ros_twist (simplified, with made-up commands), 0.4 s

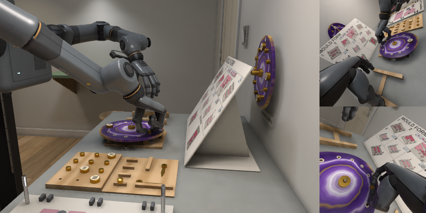R 599 -113 28, 0 -1 -100, 77 64 -1, 4, tips 17 30 107, 25 57 109, 6 45 64, -14 43 56. L 507 156 101, -1 0 -100, -80 60 0, 82, tips 17 3 124, 28 -96 124, 6 -96 125, -17 -96 121. Base. Camera 765 -876 313, -17 95 -25, 98 18 0

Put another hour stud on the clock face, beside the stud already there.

right_twist: {linear: {x: -0.001, y: -0.003, z: 0.031}, angular: {x: 0.00, y: 0.00, z: 0.00}}
right_gripper: {position: 0.009}
right_thumb: {thumb_x: 0.000, thumb_y: -0.006, thumb_z: 0.000}
right_index: {index_x: 0.001, index_y: 0.016, index_z: 0.000}
right_middle: {middle_x: 0.000, middle_y: -0.002, middle_z: 0.011}
right_ring: {ring_x: 0.000, ring_y: -0.004, ring_z: 0.011}
left_twist: {linear: {x: 0.000, y: 0.000, z: 0.000}, angular: {x: 0.00, y: 0.00, z: 0.00}}
left_gripper: {position: 0.082}
left_thumb: {thumb_x: 0.000, thumb_y: 0.000, thumb_z: 0.000}
left_index: {index_x: 0.000, index_y: 0.000, index_z: 0.000}
left_middle: {middle_x: 0.000, middle_y: 0.000, middle_z: 0.000}
left_ring: {ring_x: 0.000, ring_y: 0.000, ring_z: 0.000}
cmd_vel: {linear: {x: 0.000, y: 0.000}, angular: {z: 0.000}}
